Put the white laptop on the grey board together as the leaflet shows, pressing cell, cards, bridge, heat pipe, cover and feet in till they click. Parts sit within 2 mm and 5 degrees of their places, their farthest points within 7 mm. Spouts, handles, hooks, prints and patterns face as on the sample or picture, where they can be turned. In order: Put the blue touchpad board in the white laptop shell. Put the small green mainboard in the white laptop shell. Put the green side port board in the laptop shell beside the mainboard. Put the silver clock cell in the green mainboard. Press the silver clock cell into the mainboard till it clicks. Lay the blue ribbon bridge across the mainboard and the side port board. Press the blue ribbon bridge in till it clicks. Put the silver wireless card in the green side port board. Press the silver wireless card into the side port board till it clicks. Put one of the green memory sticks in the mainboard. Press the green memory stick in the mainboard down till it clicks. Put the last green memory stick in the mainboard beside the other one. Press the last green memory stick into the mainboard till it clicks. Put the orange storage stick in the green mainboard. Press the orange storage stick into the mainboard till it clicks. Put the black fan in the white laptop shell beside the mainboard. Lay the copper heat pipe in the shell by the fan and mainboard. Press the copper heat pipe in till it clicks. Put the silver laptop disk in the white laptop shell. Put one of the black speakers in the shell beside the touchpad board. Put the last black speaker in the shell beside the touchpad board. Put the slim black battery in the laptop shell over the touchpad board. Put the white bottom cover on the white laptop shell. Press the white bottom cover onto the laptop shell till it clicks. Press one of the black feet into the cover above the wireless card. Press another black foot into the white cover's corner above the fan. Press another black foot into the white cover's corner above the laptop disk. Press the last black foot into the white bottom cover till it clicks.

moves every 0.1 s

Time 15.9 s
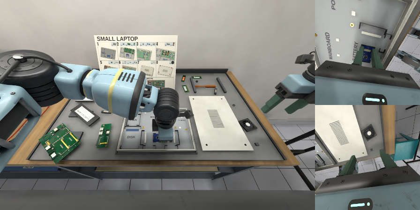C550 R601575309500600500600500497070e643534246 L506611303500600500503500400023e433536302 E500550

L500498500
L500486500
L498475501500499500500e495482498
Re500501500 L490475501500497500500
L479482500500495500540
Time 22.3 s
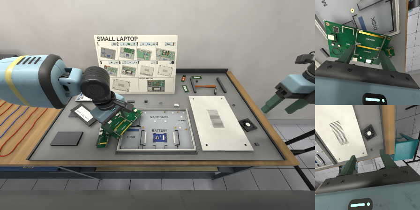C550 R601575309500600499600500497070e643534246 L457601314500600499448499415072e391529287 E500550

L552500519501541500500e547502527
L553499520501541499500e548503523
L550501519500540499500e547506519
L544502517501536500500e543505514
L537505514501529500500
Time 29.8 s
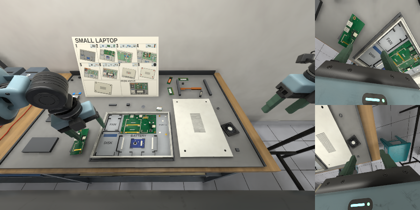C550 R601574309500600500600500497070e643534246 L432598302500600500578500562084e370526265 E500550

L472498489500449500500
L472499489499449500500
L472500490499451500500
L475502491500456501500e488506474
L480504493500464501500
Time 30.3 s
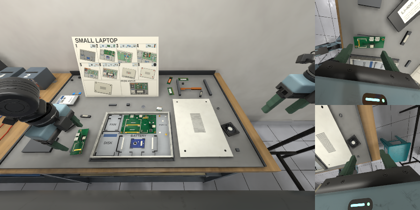C550 R601574309500600499600500497070e643534246 L418598296500600500502500600084e360530249 E500550

L488506496500477500500
L494509498500488500500
L497507499
L499503500
L500501500500500500500
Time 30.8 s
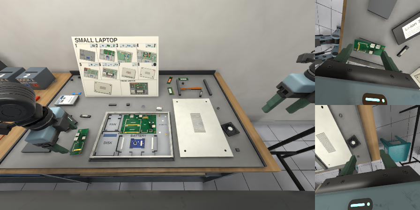C550 R601574309500600500600500497070e643534246 L415601296500600500485500599084e359532245 E500550

hold
hold
L500500501
L500500502
L500502503
L500505504
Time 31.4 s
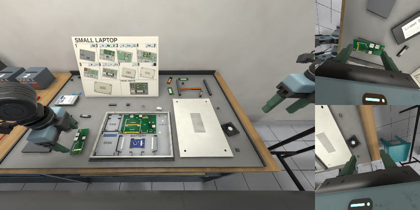C550 R601574309500600500600500497070e643534246 L415601297500600500485500599084e359532246 E500550

L500511502
L500517500
L500519500
L500516500
L500510500
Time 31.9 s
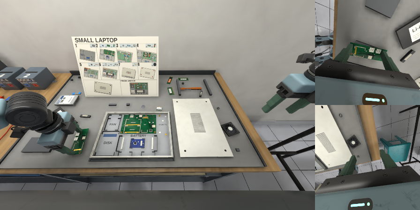C550 R601574309500600499600500497070e643534246 L415610297500600500485500599084e360534248 E500550

L500505500
L500502500
hold
hold
L500502500500500500489
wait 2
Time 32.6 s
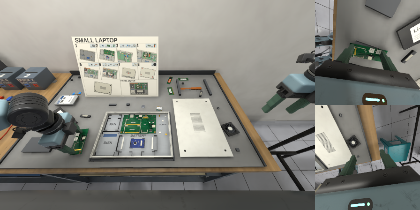C550 R601574309500600500600500497070e643534246 L415610297500600500485500599076e360534249 E500550

L500502500500500500494
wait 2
L500490500
L501479501500501500500
L505476502500506500500
L512480503500513500500
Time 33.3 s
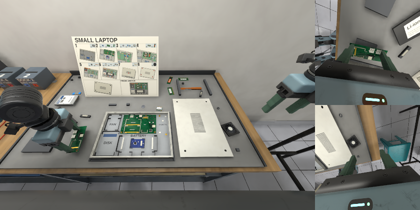C550 R601574309500600500600500497070e643534246 L416603297500600500488500599076e360533248 E500550

L525488506500525500500
L536496508500536500500
L543501510499543500500e524488543
L546501511500547500500e529487544
L547500511500548500500e533490543
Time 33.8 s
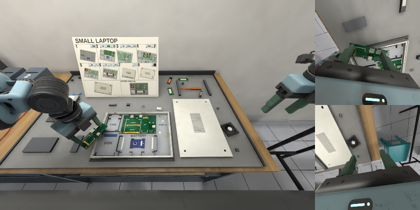C550 R601574309500600500600500497070e643534246 L435601302499600500553501585076e370527267 E500550

L547500511500547500500e535493540
L547500512500548499500e537496537
L547501511500548499500e537498533
L547500511500548499500e541500531
L547500511500548500500e541501528
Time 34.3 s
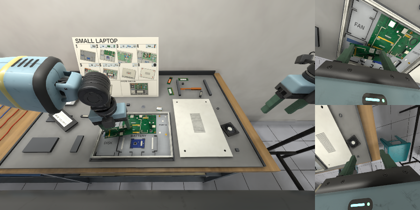C550 R601575309500600499600500497070e643534246 L461601309499600500599501511076e391525287 E500550

L547500512500548500500e542501525
L547500512500548500500e543502523
L546500512500547499500e542504518
L547501511500548499500e544507516
L547500511501548499500e544506513
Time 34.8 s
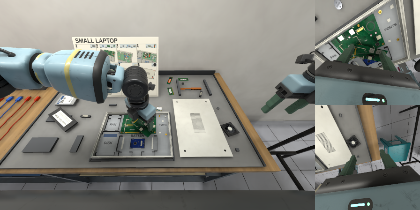C550 R601574309500600499600500497070e643534246 L487601315499600499570500429076e415527298 E500550

L546501511501547500500
L542502511501543500500
L535505509500537500500
L523508506500525500500
L513511503500514499500
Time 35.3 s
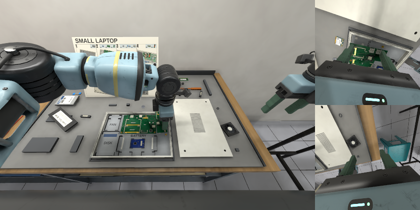C550 R601575309500600499600500497070e642534246 L507603320499600500507500400076e435533302 E500550

L505509502
L500505500
L499502500
hold
L500500500
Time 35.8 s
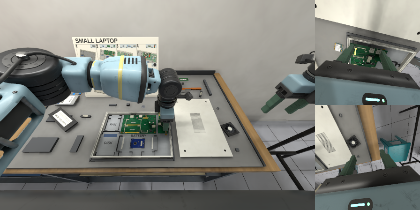C550 R601575309500600500600500497070e643534246 L508606320500600500502500400076e436535302 E500550

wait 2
L500500500
L501501499
L501504499
L501506499e503499500
L500508499
L500508500
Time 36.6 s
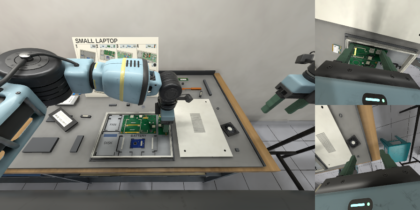C550 R601575309500600500600500497070e643534246 L508609320499600500502500400076e436535302 E500550

L500508500
L500505500
L500503500
hold
hold
hold
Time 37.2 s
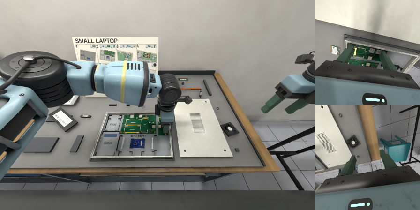C550 R601575309500600500600500497070e643534246 L508611320499600500502500400076e437537303 E500550

L500500500500500500510
L500500500500500500503
L500499500
L500492499
L500483500
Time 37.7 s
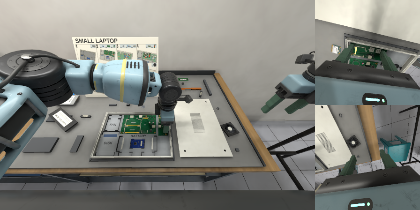C550 R601575309500600499600500497070e643534246 L508609320500600500502500400079e436536302 E500550

L497476503500501500500
L492474508500504500460
L482483517500509501460
L472493527500513500466
L463499535500517500500e476501498
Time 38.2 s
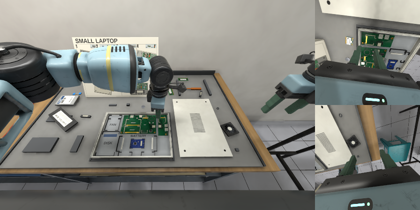C550 R601575309500600500600500497070e643534246 L499600329500600500487500401031e430532302 E500550

L458499539501520500500e475500497
L460500538501520500500e479502497
L465502533500517500500
L476507523500512501500
L486510513500507501500
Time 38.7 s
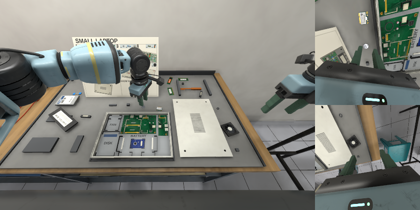C550 R601575309500600500600500497070e643534246 L481602345499600500458500409030e420534300 E500550

L494509505
L498505502501501500500
hold
hold
hold
L500502500
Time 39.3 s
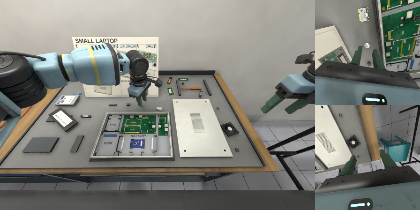C550 R601575309500600500600500497070e643534246 L480603346499600501456500410030e420536301 E500550

L500504501
L500509502
L500514501499500499500
L500518500
L500518501500500500500
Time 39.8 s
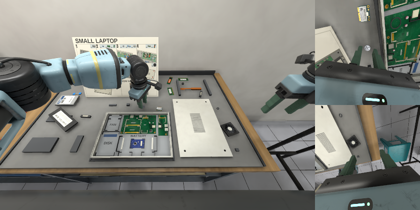C550 R601575309500600500600500497070e643534246 L480609346500600500457500410030e420539301 E500550

L501514500
L501507500
hold
hold
hold
L500502500500500500487
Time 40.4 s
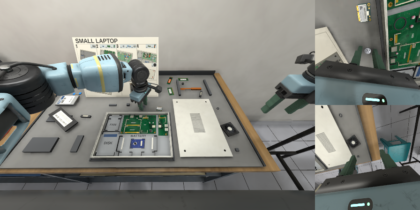C550 R601575309500600500600500497070e643534246 L480613347500600500457500410031e421541301 E500550

hold
hold
L500502500500500500497
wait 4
L500494500
L500485499e497488499
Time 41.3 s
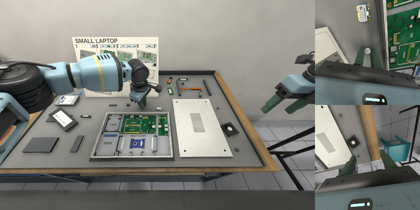C550 R601575309500600499600500497070e643534246 L480612347500600500456499410019e421541301 E500550

L502474497e497482499
L505470493e498482499
L512479482e499486499
L518492471
L523502464
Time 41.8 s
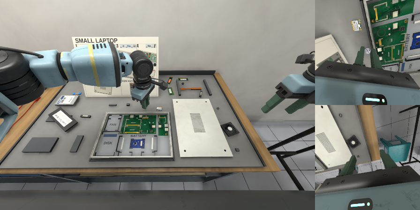C550 R601574309500600499600500497070e643534246 L486601337500600500457500410019e420533300 E500550

L524505464
L518509472
L511511483
L505509493
L502505498
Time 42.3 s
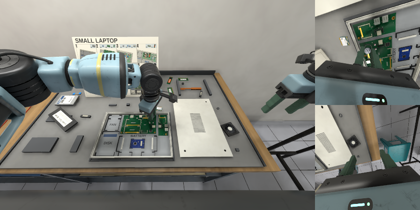C550 R601574309500600500600500497070e643534246 L493605327499600500456500410019e423535301 E500550

L500502500
hold
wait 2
L499501500
L499504499
L499507499
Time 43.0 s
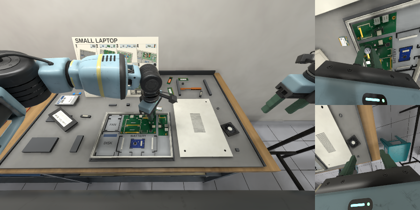C550 R601574309500600500600500497070e643534246 L493606327500600500456500410019e423536301 E500550

L499508499e500501500
L499509500e501501500
L500507500
L500505500
L500503500
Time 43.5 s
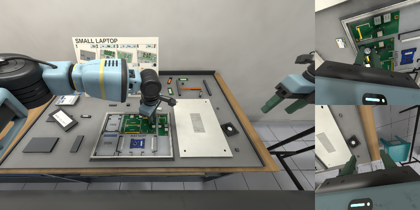C550 R601575309500600500600500497070e643534246 L493611326499600500457500410019e423537301 E500550

hold
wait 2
L500501500500500500504
L500500500
hold
L500498500
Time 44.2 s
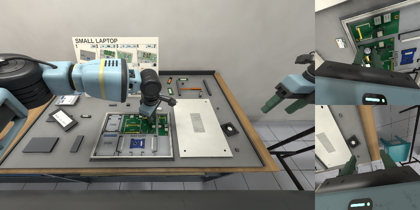C550 R601575309500600499600500497070e643534246 L493610326499600500457500410023e423537301 E500550

L500496500
L500495500
L500495500500500500477
hold
L500500500
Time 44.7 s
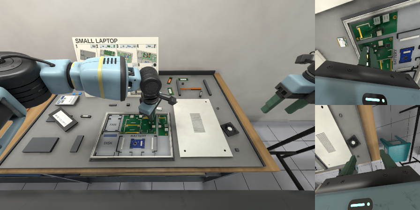C550 R601575309500600500600500497070e643534246 L493608326500600500456500410000e423536301 E500550

L500505499
L500510499
L500514500
L500518500
L499521500
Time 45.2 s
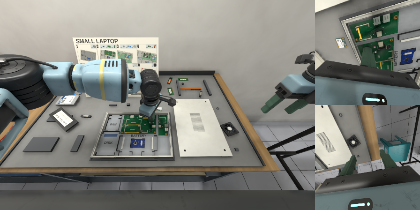C550 R601575310500600500600500497070e643534247 L493610327500600501457501410000e423538302 E500550

L499522500
L499523500
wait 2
L499516500
L499508500
L499491501e497491499
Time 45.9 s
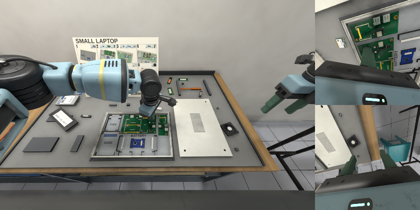C550 R601575309500600500600500497070e643534247 L493610326499600500457500410000e423538302 E500550

L498474501e495482498
L493470501501497499500
L484481501501493500540
L468492504502487500540
L454497507503481500540
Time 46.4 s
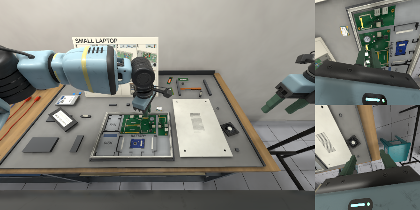C550 R601575309500600500600500497070e642534246 L485600327500600502466502406022e415531299 E500550

L443500509504476499534e452495482
L438499510505473499500e452494478
L437499512505472499500e453498475
L437499514505471498500e455500472
L438501515505471498500e462502473
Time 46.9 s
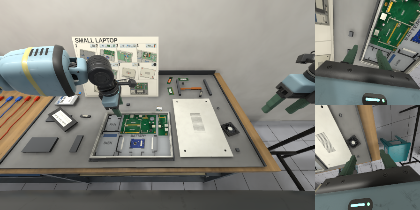C550 R601574309500600499600500497070e643534246 L452599332499599511516511402056e389529286 E500550

L439499517506471497500e465502472
L440501518505470496500e470506473
L441499521506469496500e475505475
L442498524506469495500e479504477
L442501525506469494500e484506482
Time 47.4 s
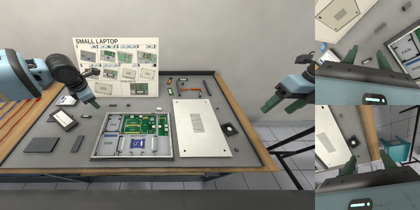C550 R601575310500600500600500497070e643534247 L419600343498598521568517428056e374533273 E500550

L444501527507468493500e488507486
L446498530508467493500e492506490
L447498532507467492500e497505496
L450500533507468491500e501504501
L457502532507471491500
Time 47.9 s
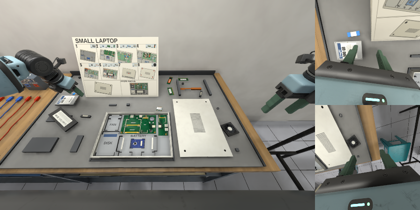C550 R601574309500600500600500497070e643534246 L390599359497595532598509483056e371535269 E500550

L465504528506475492500
L477507520504483494500
L489509511503491497500
L497508505
hold
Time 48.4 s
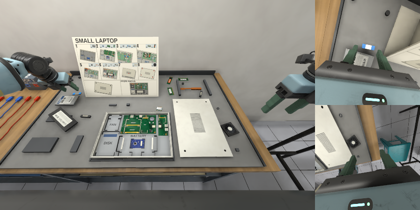C550 R601575309500600500600500497070e643534246 L378602368496593537599500512056e373539272 E500550

L500502500500500500500
hold
hold
hold
L501500501
L502500503500499500500
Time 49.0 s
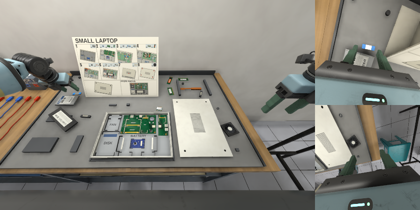C550 R601575309500600500600500497070e643534246 L378603368496593537599500512056e373539272 E500550

L503502504
L503504504500499501500
L502510503
L501515501500499500500
L500517500
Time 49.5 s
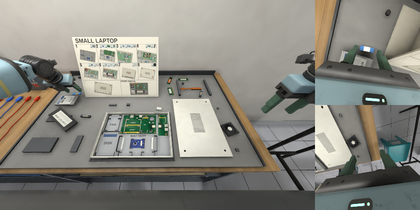C550 R601575309500600500600500497070e643534246 L379607370494593537599501514056e375541274 E500550

L500516500
L500512500
L500507500
L500502500
hold
hold
